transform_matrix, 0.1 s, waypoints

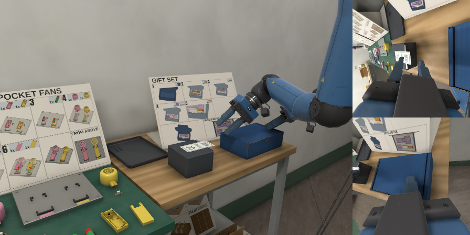R 488 -7 82, 59 50 -64, 42 -86 -30, 0. L 472 245 125, 24 69 -68, -21 -64 -73, 40. Base. Camera -278 865 468, 83 -47 -31, -49 -87 2
right matrix: 0.696 0.416 0.586 0.488 0.091 -0.860 0.502 -0.007 0.712 -0.296 -0.636 0.082; gripper: 0.000
left matrix: 0.948 -0.212 0.237 0.472 -0.318 -0.645 0.695 0.245 0.006 -0.734 -0.679 0.125; gripper: 0.040
base: 0.000 0.000 0.000

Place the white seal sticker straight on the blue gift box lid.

right matrix: 0.699 0.417 0.581 0.487 0.094 -0.858 0.504 -0.007 0.709 -0.298 -0.639 0.066
left matrix: 0.996 -0.056 0.074 0.472 -0.093 -0.590 0.802 0.273 -0.001 -0.805 -0.593 0.114
